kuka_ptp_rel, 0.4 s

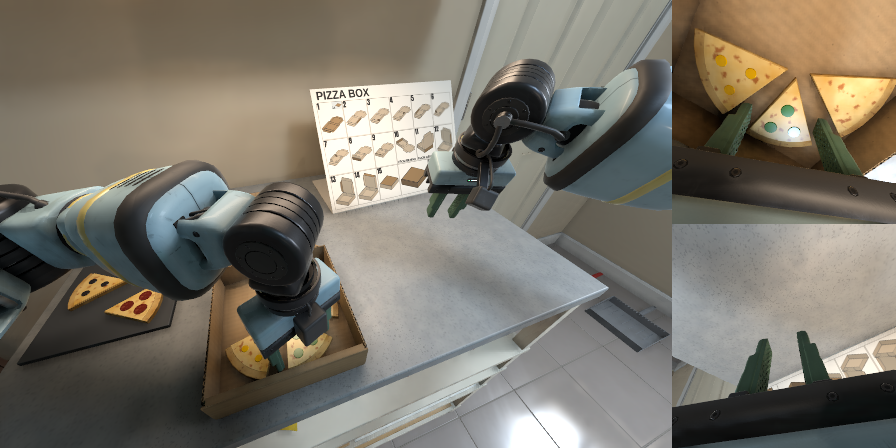R joints 133 37 -84 96 -96 92 -122, 593 -182 104, 31 1 -95, -1 100 1, 30. L joints 123 26 -82 123 95 -96 -37, 376 62 17, 0 0 -100, 71 -71 0, 70. Torso joints 329. Base. Head 3 39. Camera 224 4 361, 78 4 -63, 5 -100 0

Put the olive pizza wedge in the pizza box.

R: PTP_REL {A1 -0.16, A2 -0.08, A3 0.13, A4 -0.04, A5 -0.12, A6 0.08, A7 0.01}
L: PTP_REL {A1 5.55, A2 1.43, A3 5.12, A4 -1.83, A5 8.17, A6 -3.89, A7 5.55}
L: GRIP(81.1)
